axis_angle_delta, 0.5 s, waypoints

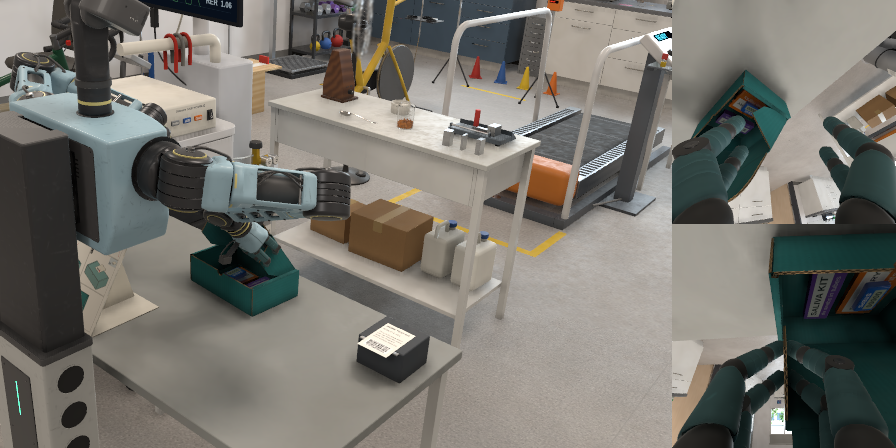R 442 -89 145, 66 -4 -75, 7 100 1, 0, tips 18 -5 131, 19 7 130, -19 8 130, -19 -5 130. L 429 189 227, 40 -15 -90, 69 69 20, 81, tips 19 48 131, 19 -48 131, -19 -49 131, -19 49 131. Base. Camera -727 -1196 968, 72 56 -41, 64 -77 7

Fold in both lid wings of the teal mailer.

right position: 0.0 0.0 0.0; rotation: 0.25 -0.90 -0.37 0.2; gripper: 0.0; thumb: 0.0 2.5 -1.5; index: 0.0 -3.3 -2.3; middle: 0.0 -3.3 -2.3; ring: 0.0 2.9 -2.1
left position: -1.8 -8.4 5.2; rotation: 0.39 0.26 -0.88 35.8; gripper: 8.1; index: 0.0 0.0 0.0; middle: 0.0 0.1 -0.1; ring: 0.0 0.0 0.0
base: 0.0 0.0 0.0
